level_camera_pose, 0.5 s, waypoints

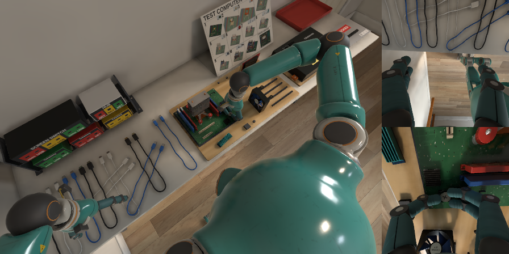R 145 769 428, 0 100 0, -58 0 81, 11, tips 0 -16 129, 12 11 130, -12 13 130. L -290 578 1, 0 100 0, 81 0 58, 126, tips 0 75 145, 12 -74 147, -12 -74 147. Base. Camera 795, -5 90 43, 100 5 0
R536692357500600500442500581011t500500500i500500500m500500500 L427644250500600500581500558126t500500500i500500500m500500500 B500500500

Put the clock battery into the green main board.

R536693357501600500441500581015t500497500i500503500m500503500
